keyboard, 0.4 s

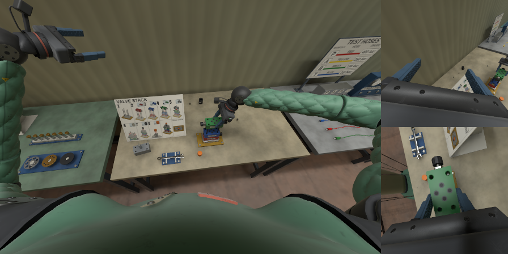R 151 598 448, -41 91 -5, -12 0 99, 54. L -363 209 508, 53 30 79, 72 34 -61, 110. Base. Head 1 55. Camera 807, 0 82 57, 100 0 0

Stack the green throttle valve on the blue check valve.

R> f51 x10
